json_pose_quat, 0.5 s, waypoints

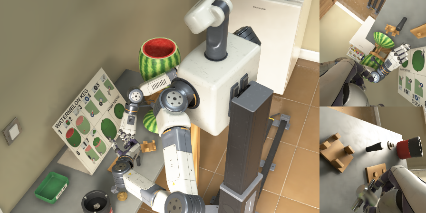R 450 130 51, 37 24 -90, -73 68 -11, 12, tips 15 27 124, 16 65 125, 7 44 66, -9 40 59, -21 39 53. L 296 279 273, 95 -31 -1, 27 84 47, 32, tips 15 -14 124, 15 -79 125, 6 -44 74, -10 -41 65, -22 -39 60. Base. Camera -614 992 1593, 49 -51 -70, -75 -66 -5
{"right": {"position": [0.450, 0.130, 0.051], "rotation": [0.222, -0.400, 0.888, 0.037], "gripper": 0.012, "thumb": [0.015, 0.027, 0.124], "index": [0.016, 0.065, 0.125], "middle": [0.007, 0.044, 0.066], "ring": [-0.009, 0.040, 0.059], "little": [-0.021, 0.039, 0.053]}, "left": {"position": [0.296, 0.279, 0.273], "rotation": [0.702, 0.275, 0.654, 0.062], "gripper": 0.032, "thumb": [0.015, -0.014, 0.124], "index": [0.015, -0.079, 0.125], "middle": [0.006, -0.044, 0.074], "ring": [-0.010, -0.041, 0.065], "little": [-0.022, -0.039, 0.060]}, "base": [0.000, 0.000, 0.000]}

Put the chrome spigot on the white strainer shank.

{"right": {"position": [0.450, 0.129, 0.090], "gripper": 0.000, "thumb": [0.016, 0.043, 0.120], "index": [0.018, 0.049, 0.120], "middle": [0.007, 0.044, 0.063], "ring": [-0.010, 0.042, 0.057], "little": [-0.020, 0.040, 0.052]}, "left": {"position": [0.296, 0.279, 0.274], "index": [0.015, -0.080, 0.125], "little": [-0.021, -0.039, 0.060]}}
